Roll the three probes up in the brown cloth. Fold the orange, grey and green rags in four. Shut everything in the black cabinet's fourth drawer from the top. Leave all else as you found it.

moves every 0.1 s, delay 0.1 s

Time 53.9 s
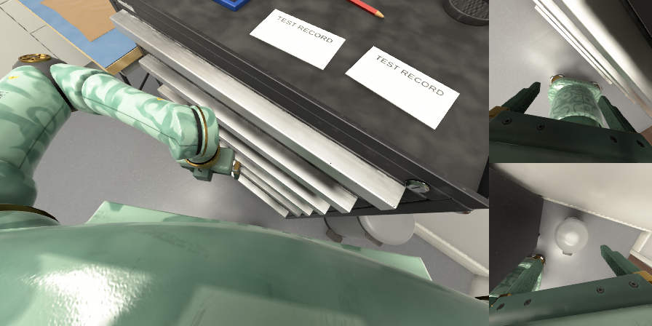C570 R666588274501600500599499483110e634509213 L480607281500600500599500484110e413556308 E510570

hold
E507491
E524468
E548436
R500499500 E574402
E594375
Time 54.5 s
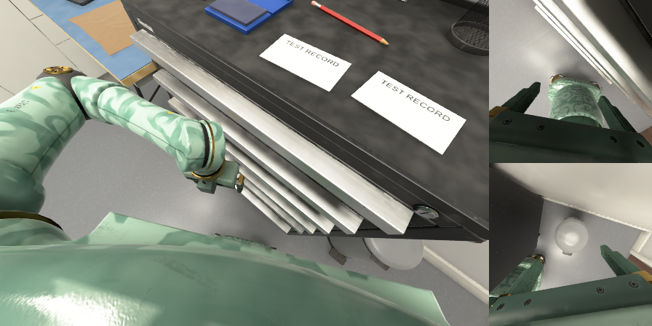C564 R669589258501600500597499475110e632511200 L483608280500600500597500476110e419558312 E514564

E606360
E607357
E598370
E580394
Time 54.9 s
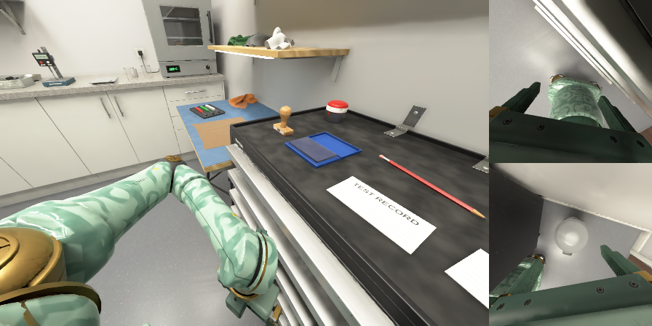C532 R664601179500600500579499438110e607523142 L504620275500600500579500438110e459570330 E538532

E554429
L499499500
hold
hold
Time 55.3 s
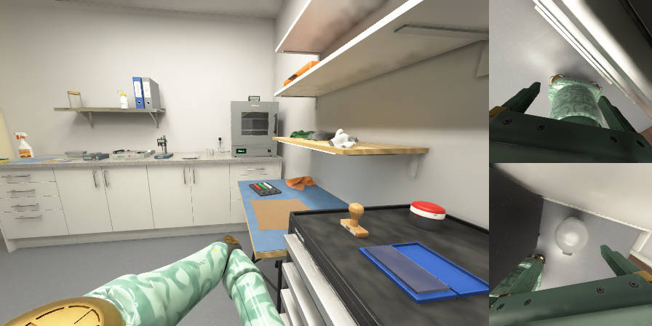C511 R645611134500600499558499419110e580532114 L517630270500600500559500419110e489579336 E554511

hold
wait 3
E493501
E477503
E453506
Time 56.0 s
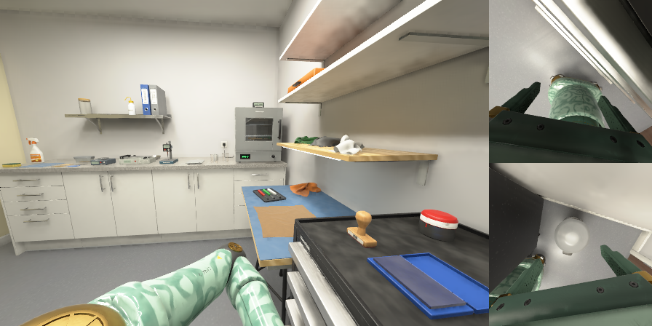C510 R645611133500600499558499418110e579533113 L518630270500600500558500418110e490579337 E555510

E426509
E398512
E374515
E354518
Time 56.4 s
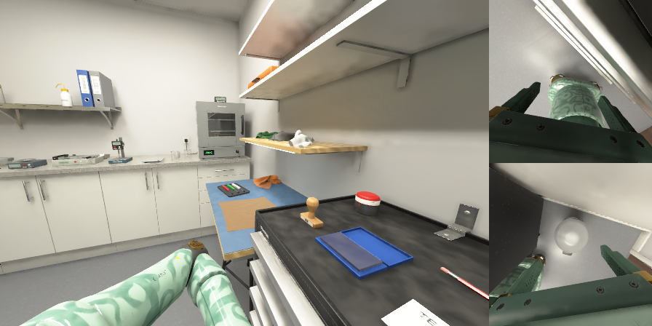C512 R663610174501600500577499436110e605532138 L505629273500600500577500437110e461579330 E540512

E339520
E329522
E324522
E326522
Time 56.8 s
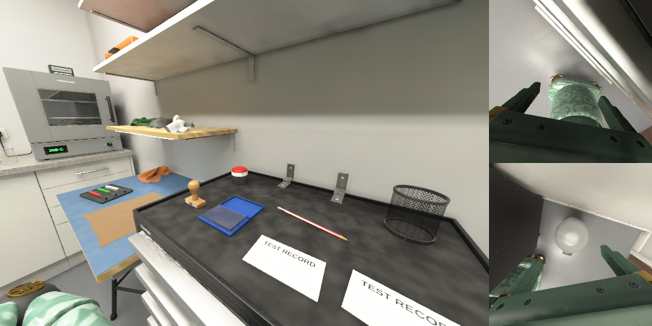C517 R660608284501600500600499496110e636530220 L474627266500600500600500497110e405577284 E502517

R500500499 E334521
E348519
E367517
E391514
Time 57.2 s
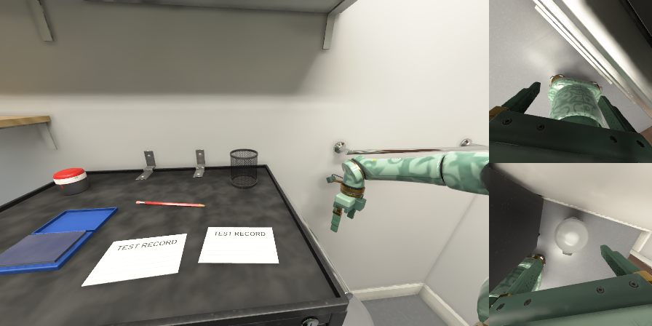C522 R580606375500600500577499563110e604527311 L452625238500600500577500564110e388574206 E461522

E417510
E447506
hold
hold
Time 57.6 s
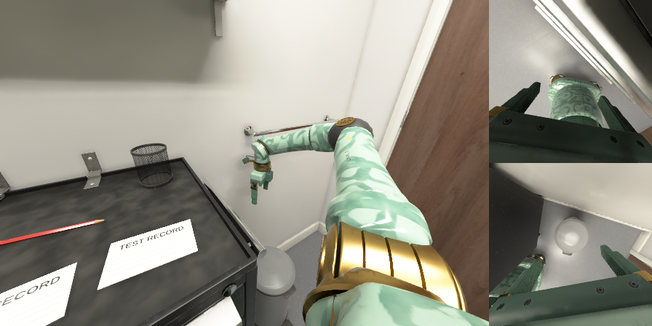C525 R514605394500600501546499589110e562526345 L451623219500600500546500589110e405573164 E437525

hold
hold
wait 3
E505501
E519502
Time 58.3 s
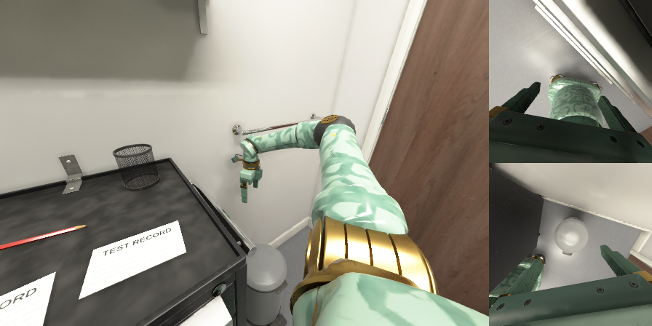C525 R507605395500600501542499591110e557526348 L451623217500600500542500591110e407573160 E435525

E540504
E565507
E590509
E613511
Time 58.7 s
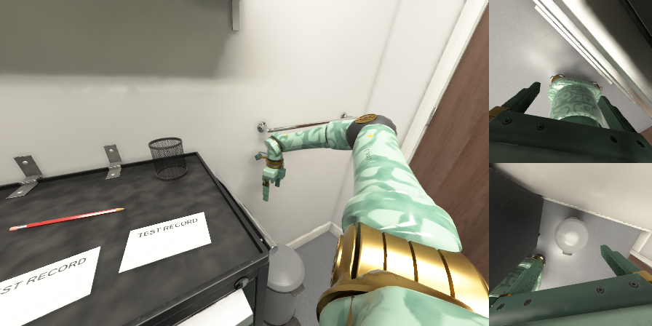C526 R538604391500600501558499581110e578525335 L450623226500600500558500582110e397572178 E445526

E634513
E651515
E666517
E675518
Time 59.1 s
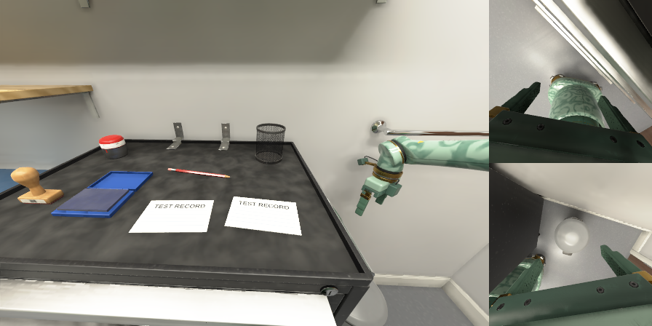C529 R622603344501600500593499537110e626524276 L459621253500600500593500537110e388571242 E478529

E681518
E683518
E681518
E675517
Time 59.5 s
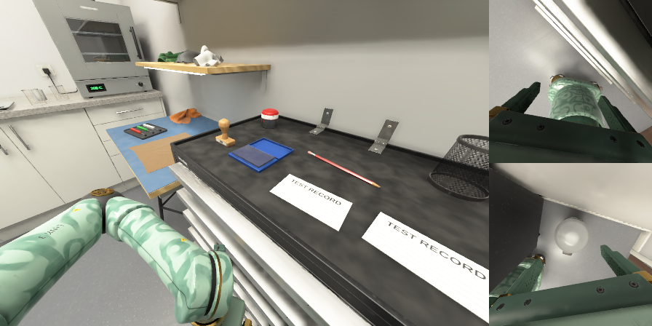C534 R671601226501600500592499462110e626522174 L490620274500600500593500462110e432569315 E522534

E664516
E650515
E632513
E611511
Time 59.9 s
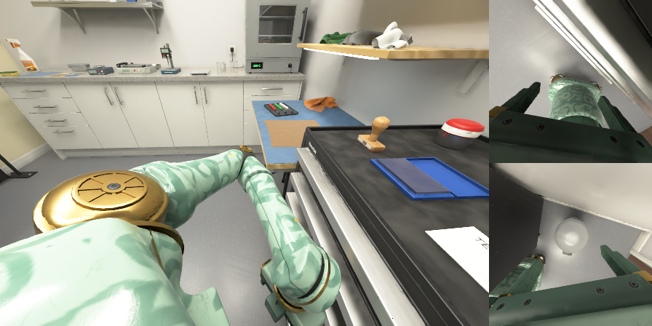C538 R631599116500600499546499411110e563520106 L524618270500600500546500411110e506567339 E563538

E587509
E561506
E536504
hold
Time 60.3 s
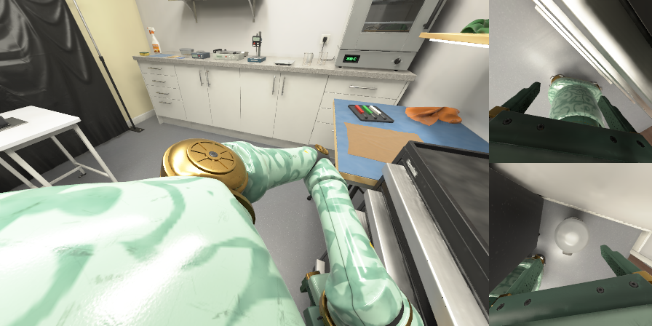C540 R582598077500600499511499401110e515519091 L538617258500600500511500401110e546566330 E584540

hold
hold
hold
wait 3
B495502495
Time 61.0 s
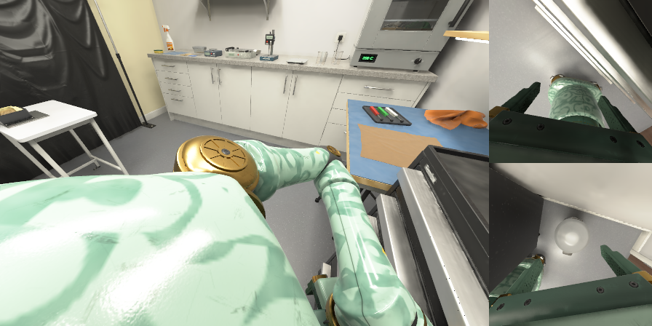C540 R576598074500600499507499400110e510519091 L539617257500600500507500400110e550566328 E586540

B486507486
B476512476
B467517467
B460521460
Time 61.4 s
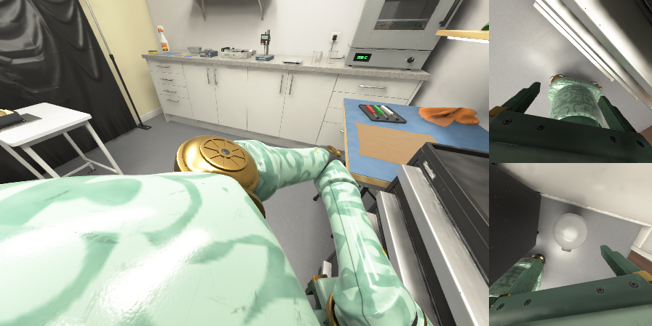C540 R576598074500600499507499400110e510519091 L539617257500600500507500400110e550566328 E586540

L499500500 B452525452
B446529446
B443531443
B441532440
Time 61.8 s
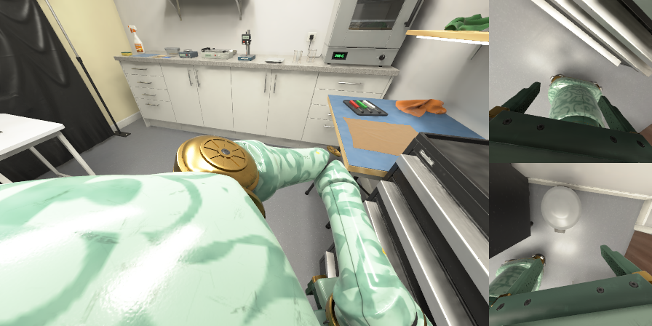C540 R576598074500600499507499400110e510519091 L539617257500600500507500400110e550566328 E586540

B440532439
B441531441
B444530444
B449528449
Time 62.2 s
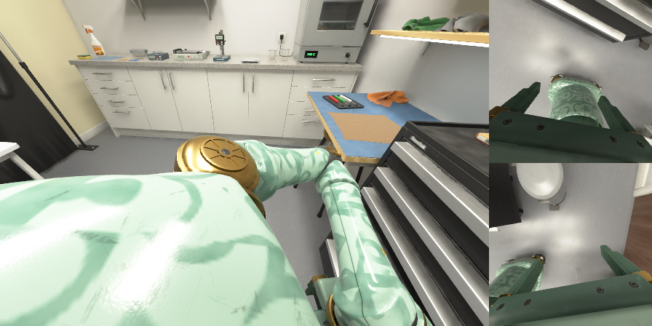C540 R576598074500600500507499400110e510519091 L539617257500600500507500400110e550566328 E586540

B455524455
B462519462
B471515471
B481510481
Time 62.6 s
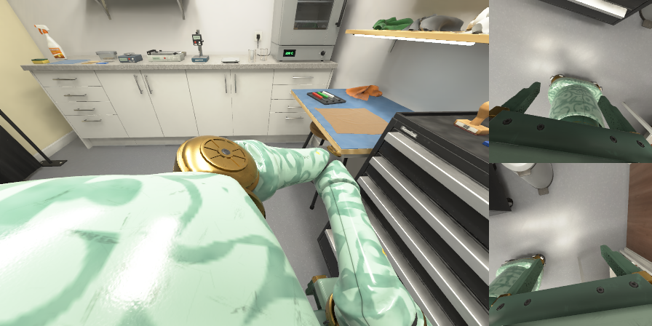C540 R576598074500600499507499400110e510519091 L539617257500600500507500400110e551566328 E586540

B491504491
B497503497
B500506500
B501511501
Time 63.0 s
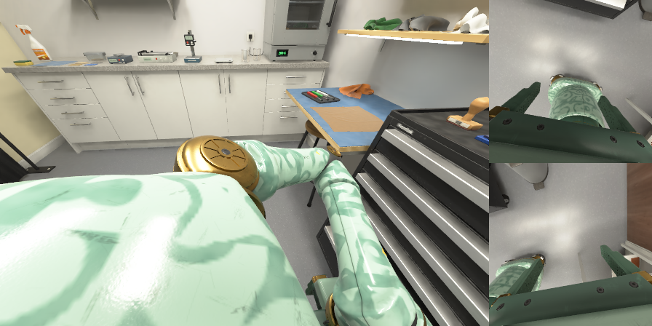C540 R576598074500600500507500400110e510519091 L539617257500600500507500400110e550566328 E586540

B502517501
B503522500
B503527500
B503533501
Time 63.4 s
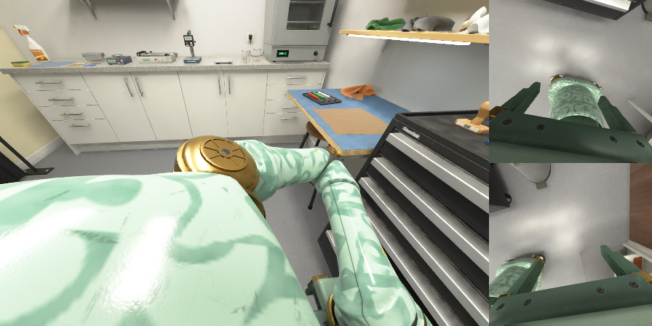C540 R576598074500600499507499400110e510519091 L539617257500600500507500400110e550566328 E586540

B503538501
B503543500
B503546500
B504551500
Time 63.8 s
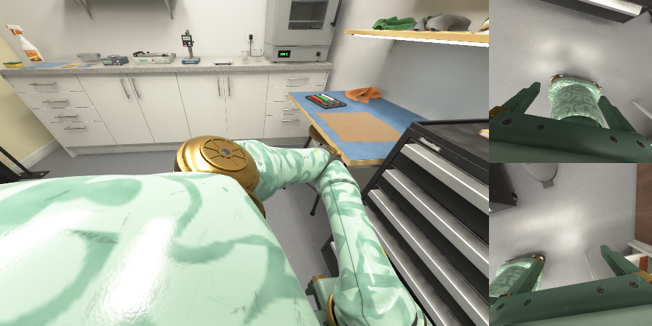C540 R576598074500600499507499400110e510519091 L539617257500600500507500400110e550566328 E586540

B505554500
B505558500
B505562501
B505565501
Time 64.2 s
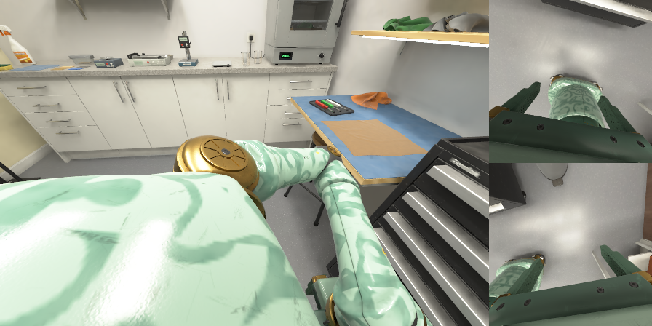C540 R576598074500600499507499400110e510519091 L539617257500600500507500400110e550566328 E586540

B505568500
B505570500
B505571500
B506574500
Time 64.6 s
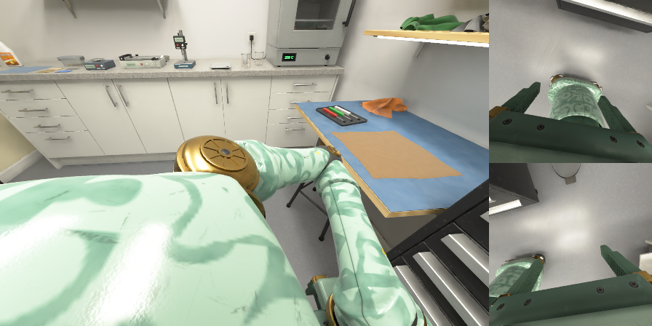C540 R576598074500600499507499400110e510519091 L539617257500600500507500400110e550566328 E586540

B506576501
B506576501
B506576500
B506576500
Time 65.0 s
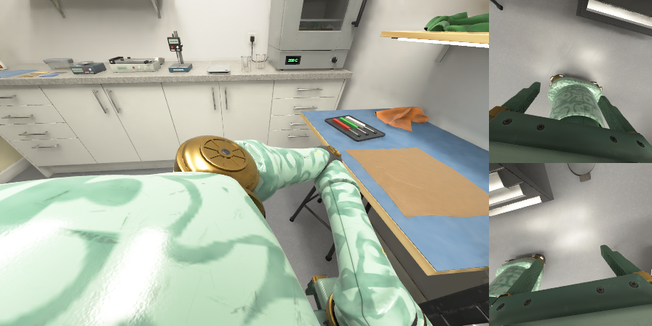C540 R576598074500600499507499400110e510519091 L539617257500600500507500400110e550566328 E586540

B506575501
B506576501
B506574501
B505572500
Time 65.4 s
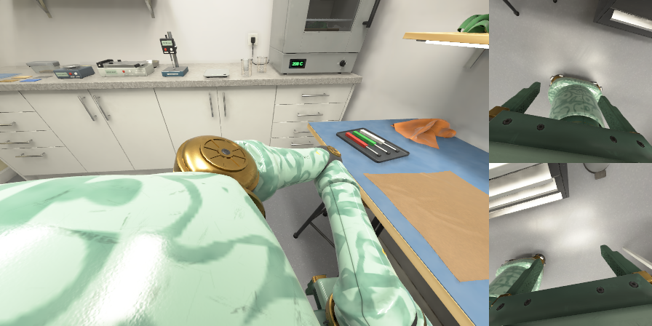C540 R576598074500600499507499400110e510519091 L539617257500600500507500400110e550566328 E586540

B505571500
B505567500
B505565500
B505563500
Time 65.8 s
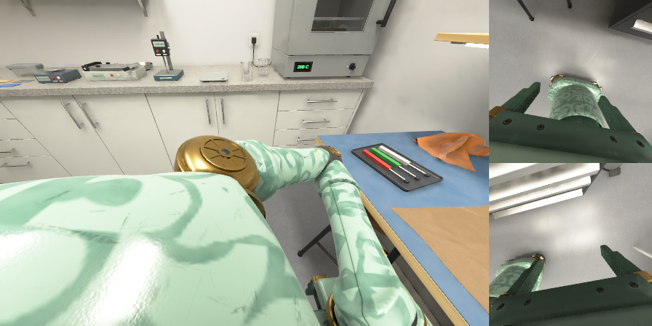C540 R576598074500600499507499400110e510519091 L539617257500600500507500400110e550566327 E586540

B505558501
B505555501
B504551500
B503547500
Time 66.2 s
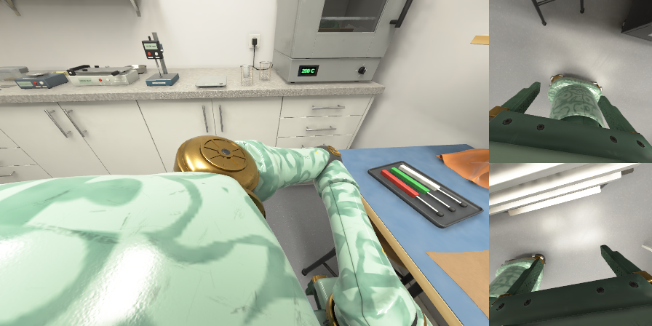C540 R576598074500600499507499400110e510519091 L539617257500600500507500400110e550566328 E586540

B503543500
B503538500
B503533500
B502528501
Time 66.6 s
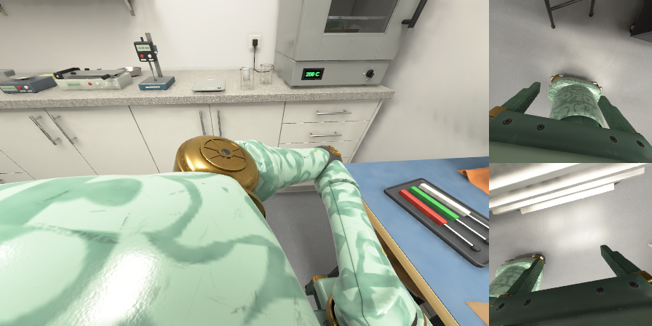C540 R576598074500600499507499400110e510519091 L539617257500600500507500400110e550566327 E586540

B502523500
B502518500
B501513500
B500507500
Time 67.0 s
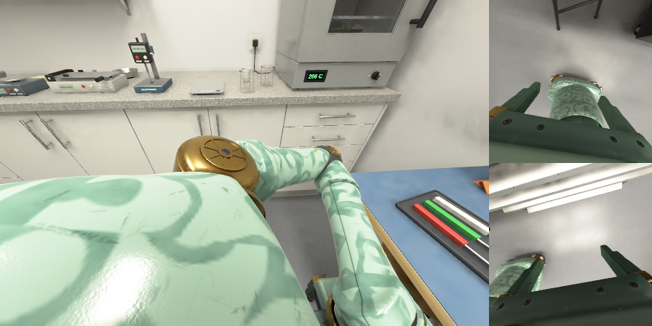C540 R576598074500600499507499400110e510519091 L539617257500600500507500400110e550566328 E586540

hold
hold
hold
hold
